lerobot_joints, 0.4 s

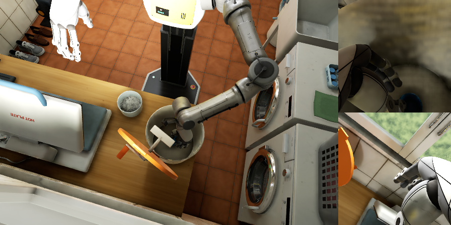R joints 110 63 -60 109 90 -98 71, 597 -149 631, 0 0 -100, 100 0 0, 104, tips 9 -10 133, 25 112 135, 7 113 135, -11 113 131. L joints 74 49 -85 88 -119 70 -57, 666 176 98, 4 -35 -93, -56 -79 27, 22, tips 15 -32 134, 25 -70 135, 6 -70 135, -11 -71 131. Torso joints 861. Camera 947 189 1117, -38 -8 -92, -27 96 3
{"right_j1.pos": 110.3, "right_j2.pos": 63.3, "right_j3.pos": -59.8, "right_j4.pos": 109.5, "right_j5.pos": 90.4, "right_j6.pos": -98.1, "right_j7.pos": 71.2, "right_grip.pos": 100, "right_thumb_x.pos": 8.8, "right_thumb_y.pos": -9.9, "right_thumb_z.pos": 133.1, "right_index_x.pos": 24.9, "right_index_y.pos": 112.2, "right_index_z.pos": 134.9, "right_middle_x.pos": 6.5, "right_middle_y.pos": 112.7, "right_middle_z.pos": 135.4, "right_ring_x.pos": -11.4, "right_ring_y.pos": 113.1, "right_ring_z.pos": 131.4, "left_j1.pos": 74.2, "left_j2.pos": 49.4, "left_j3.pos": -85.3, "left_j4.pos": 87.8, "left_j5.pos": -119.3, "left_j6.pos": 69.5, "left_j7.pos": -56.6, "left_grip.pos": 21, "left_thumb_x.pos": 15.4, "left_thumb_y.pos": -31.6, "left_thumb_z.pos": 134.3, "left_index_x.pos": 24.6, "left_index_y.pos": -69.9, "left_index_z.pos": 135.2, "left_middle_x.pos": 6.3, "left_middle_y.pos": -69.9, "left_middle_z.pos": 135.2, "left_ring_x.pos": -11.2, "left_ring_y.pos": -70.6, "left_ring_z.pos": 131.3, "t1.pos": 860.7}

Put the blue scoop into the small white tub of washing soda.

{"right_j1.pos": 110.2, "right_j2.pos": 63.3, "right_j3.pos": -59.8, "right_j4.pos": 109.5, "right_j5.pos": 90.4, "right_j6.pos": -98.1, "right_j7.pos": 71.2, "right_grip.pos": 100, "right_thumb_x.pos": 8.8, "right_thumb_y.pos": -9.9, "right_thumb_z.pos": 133.1, "right_index_x.pos": 24.9, "right_index_y.pos": 112.2, "right_index_z.pos": 134.9, "right_middle_x.pos": 6.5, "right_middle_y.pos": 112.7, "right_middle_z.pos": 135.4, "right_ring_x.pos": -11.4, "right_ring_y.pos": 113.0, "right_ring_z.pos": 131.4, "left_j1.pos": 73.3, "left_j2.pos": 48.7, "left_j3.pos": -85.4, "left_j4.pos": 86.8, "left_j5.pos": -120.0, "left_j6.pos": 68.8, "left_j7.pos": -56.1, "left_grip.pos": 21, "left_thumb_x.pos": 15.7, "left_thumb_y.pos": -31.3, "left_thumb_z.pos": 134.4, "left_index_x.pos": 24.6, "left_index_y.pos": -69.9, "left_index_z.pos": 135.2, "left_middle_x.pos": 6.3, "left_middle_y.pos": -69.6, "left_middle_z.pos": 135.7, "left_ring_x.pos": -11.2, "left_ring_y.pos": -69.8, "left_ring_z.pos": 131.3, "t1.pos": 860.7}
